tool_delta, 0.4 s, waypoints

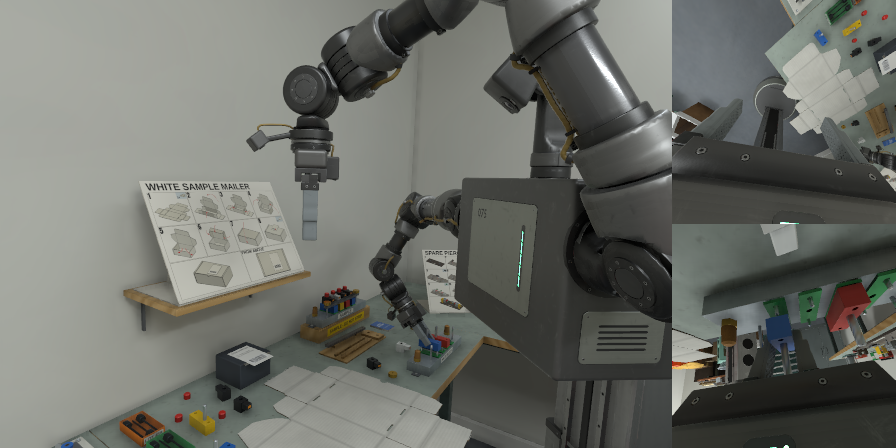R 322 529 1241, 55 74 -39, 58 0 82, 25. L -41 83 630, 0 100 0, -8 0 100, 110. Camera 605, 0 12 99, 100 -3 0

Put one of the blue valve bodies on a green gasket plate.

R505500507500500500494 L500500500500500500500
